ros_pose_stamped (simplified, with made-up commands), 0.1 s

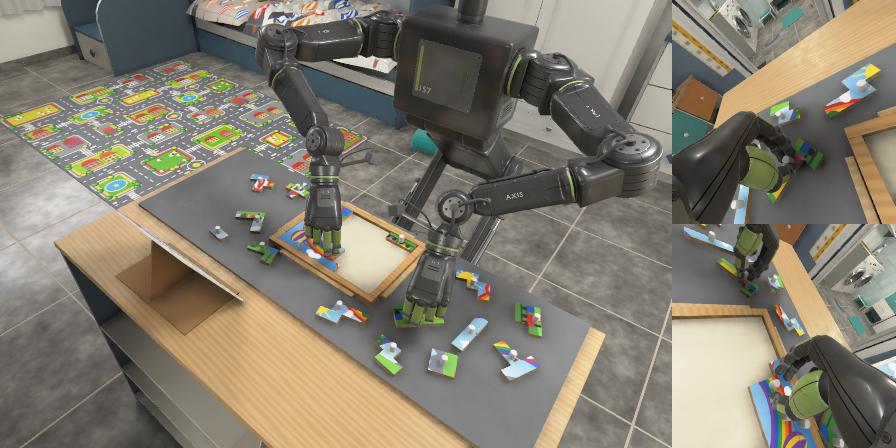R 524 0 54, -1 -2 -100, 76 65 -2, 23, tips 15 28 124, 24 66 125, 6 66 126, -10 40 66, -21 39 59. L 555 238 34, 1 0 -100, -96 -27 0, 6, tips 16 -35 124, 24 -56 125, 7 -56 125, -10 -40 64, -22 -39 58. Base. Camera 1093 455 732, -60 -47 -65, -63 78 3
right_pose: {position: {x: 0.5237, y: -0.0002, z: 0.0538}, orientation: {x: -0.418, y: -0.908, z: 0.011, w: 0.003}}
right_gripper: {position: 0.0225}
right_thumb: {thumb_x: 0.0151, thumb_y: 0.0281, thumb_z: 0.1242}
right_index: {index_x: 0.0236, index_y: 0.0658, index_z: 0.1251}
right_middle: {middle_x: 0.0061, middle_y: 0.0655, middle_z: 0.1256}
right_ring: {ring_x: -0.0095, ring_y: 0.0400, ring_z: 0.0657}
right_little: {little_x: -0.0211, little_y: 0.0392, little_z: 0.0593}
left_pose: {position: {x: 0.5552, y: 0.2383, z: 0.0338}, orientation: {x: -0.796, y: 0.605, z: -0.003, w: 0.001}}
left_gripper: {position: 0.0058}
left_thumb: {thumb_x: 0.0155, thumb_y: -0.0349, thumb_z: 0.1240}
left_index: {index_x: 0.0241, index_y: -0.0556, index_z: 0.1250}
left_middle: {middle_x: 0.0065, middle_y: -0.0559, middle_z: 0.1254}
left_ring: {ring_x: -0.0098, ring_y: -0.0402, ring_z: 0.0640}
left_little: {little_x: -0.0216, little_y: -0.0391, little_z: 0.0578}
base: {forward: 0.0000, left: 0.0000, turn_left: 0.000}

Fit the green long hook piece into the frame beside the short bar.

right_pose: {position: {x: 0.5275, y: -0.0056, z: 0.0679}, orientation: {x: -0.468, y: -0.884, z: 0.009, w: 0.003}}
right_gripper: {position: 0.0222}
right_thumb: {thumb_x: 0.0149, thumb_y: 0.0284, thumb_z: 0.1243}
right_index: {index_x: 0.0237, index_y: 0.0662, index_z: 0.1252}
right_middle: {middle_x: 0.0061, middle_y: 0.0654, middle_z: 0.1256}
right_ring: {ring_x: -0.0095, ring_y: 0.0400, ring_z: 0.0652}
right_little: {little_x: -0.0209, little_y: 0.0393, little_z: 0.0595}
left_pose: {position: {x: 0.5552, y: 0.2384, z: 0.0340}, orientation: {x: -0.796, y: 0.605, z: -0.003, w: 0.001}}
left_gripper: {position: 0.0034}
left_thumb: {thumb_x: 0.0155, thumb_y: -0.0367, thumb_z: 0.1234}
left_index: {index_x: 0.0239, index_y: -0.0548, index_z: 0.1247}
left_middle: {middle_x: 0.0065, middle_y: -0.0548, middle_z: 0.1249}
left_ring: {ring_x: -0.0099, ring_y: -0.0403, ring_z: 0.0644}
left_little: {little_x: -0.0213, little_y: -0.0391, little_z: 0.0582}
